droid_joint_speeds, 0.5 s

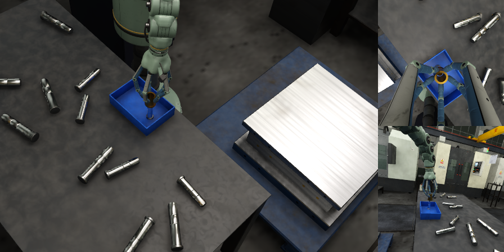R joints 53 17 -12 14 8 21 140, 481 -398 129, 6 -19 -98, -100 -8 -4, 31, tips 0 -20 192, 19 -6 191, 13 18 191, -14 19 191, -22 -7 191. Torso joints 371. Camera 1151 -1016 1330, -34 44 -83, 70 71 9

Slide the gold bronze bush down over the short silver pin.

[0.00, 0.01, 0.00, 0.01, -0.01, -0.03, 0.01, 0.91, 0.000, 0.000, 0.000, 0.000, 0.000, 0.000, 0.000, 0.000, 0.000, 0.000, 0.000, 0.000, 0.000, 0.000, 0.000, 0.000]
